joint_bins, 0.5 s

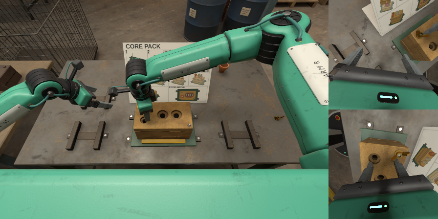R joints 91 7 -105 104 -93 75 -10, 451 78 149, 1 0 -100, 95 30 1, 58. L joints 24 65 -33 128 -115 65 4, 507 263 174, 41 -40 -82, -70 -72 0, 110. Torso joints 744. Base. Head 0 57. Camera 126 1 671, 54 0 -84, 0 -100 0

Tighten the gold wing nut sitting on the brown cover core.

126 114 131 106 133 130 92 132 129 127 128 128 128 129 128 255 128 128 128 128 128 128
